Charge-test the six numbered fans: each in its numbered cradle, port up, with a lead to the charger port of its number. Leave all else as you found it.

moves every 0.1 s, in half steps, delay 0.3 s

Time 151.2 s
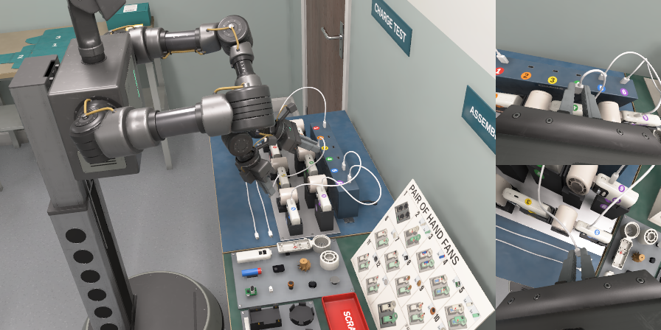C536 R499753564538592508564480426010e491652513 L541743604584553510510502401015e479662643

R502498501504504497500 L528510502
L519506502
R500500500 L512504503e503510508
R500498500500500500500
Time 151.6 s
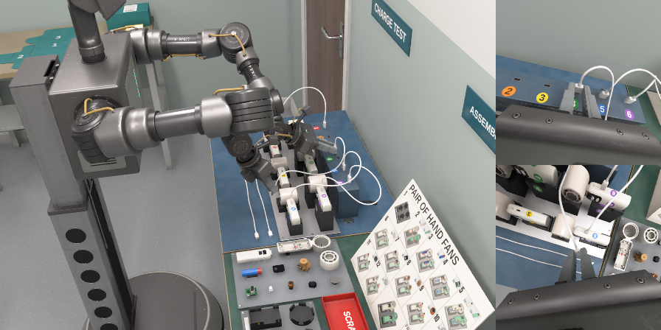C536 R501751564542590511559482421010e491652511 L552746605586550511513500401015e479668644

hold
hold
L500500500
hold
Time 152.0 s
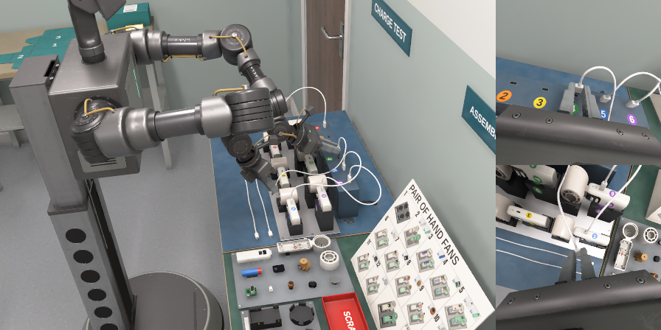C536 R501751564542590511558483420010e491652511 L554747605586550511512500401015e479670645

hold
L499506502501500498500
R500500500 L499510502
L500512500
L502512501
